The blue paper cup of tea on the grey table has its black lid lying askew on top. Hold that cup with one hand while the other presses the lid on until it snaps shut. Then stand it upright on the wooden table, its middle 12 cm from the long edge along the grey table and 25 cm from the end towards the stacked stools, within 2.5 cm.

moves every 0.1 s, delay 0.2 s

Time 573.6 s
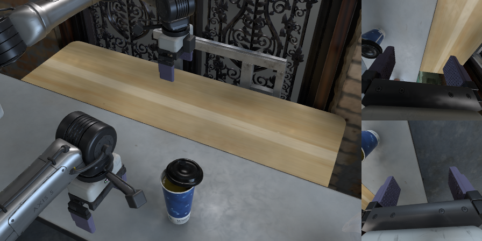C543 R461661362500600500455500411094e410624299 L496654467500600500545500589094e448621532

hold
B500505500
B500516500
B500532500
B500546500
B500555500
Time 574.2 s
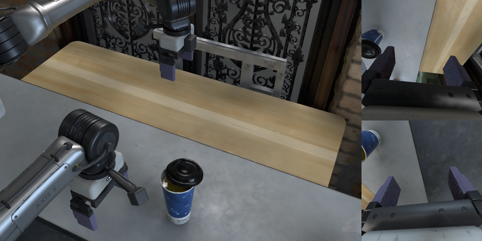C543 R463661366500600500455500411094e413624304 L498655472500600500545500589094e451621537

B500558500
B500556501
B500548501
B500536500
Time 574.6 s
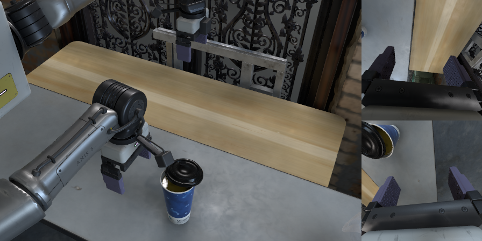C543 R475661389500600500455500411094e424624326 L509654494500600500545500589094e461621559

B500521500
hold
hold
hold
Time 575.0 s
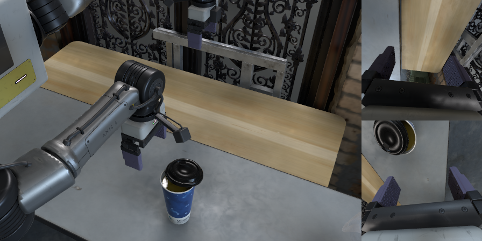C543 R480661399500600500455500411094e429624335 L514654504500600500545500589094e466621568

hold
hold
hold
hold
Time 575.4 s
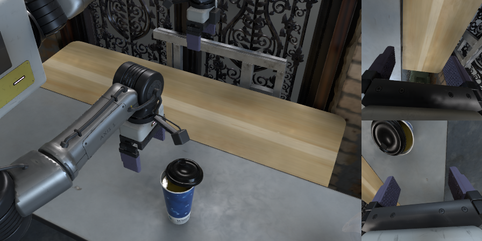C543 R479661398500600500455500411094e428624335 L514654503500600500545500589094e465621568

L497502497498498501500
R501500501 L495504493496495503500
L492507489493491506500
R502500501 L489509485490488507500
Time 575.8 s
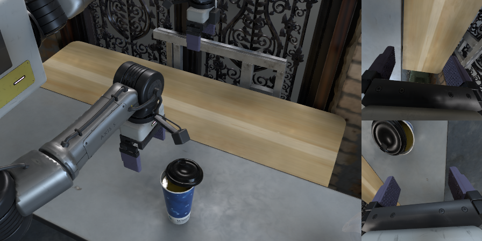C543 R479661398500600500455500411094e428624335 L513655502498600498542503591094e465621568

R502501502499501500500 L487511483489487508500
R502501503 L486511481489486508500
R503501503 L487511481488486509500
R504501502499500501500 L487510482488486509500
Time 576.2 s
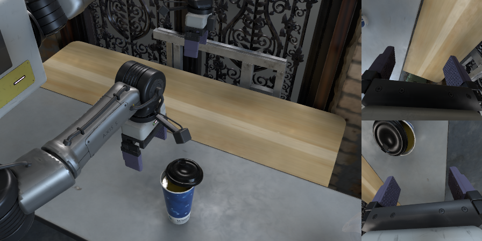C543 R480661399500600499454499411094e429624336 L507660494488597479520523595094e465623569

R504501503499501501500 L487510482488486509500
R504501504 L487510481488486508500
R505502504499501501500 L488510481488486508500
R506502504499501501500 L488510482489486508500
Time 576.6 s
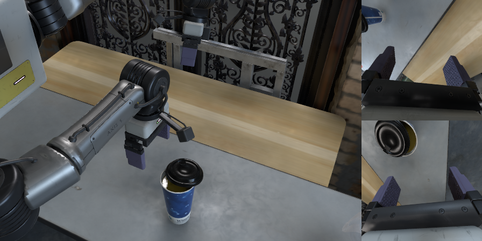C543 R482662400499600498454498411094e431624338 L502664487483591462500538592094e462625571

R506502505499501501500 L489510482489486509500
R506503505499501500500 L489510481488486509500
R507503505499501500500 L489510481488486508500
R507503505498501501500 L489510482488486508500
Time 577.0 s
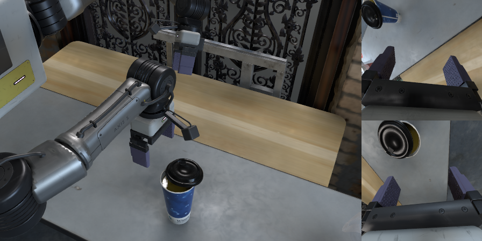C543 R484663402498600497452496412094e433624342 L498668479482581444475551582094e460627572

R508504506498502501500 L489509482488486508500
R508504507498502501500 L489509482488487508500
R508504507 L490509482489487508500
R508505507498501501500 L490509481489486508500
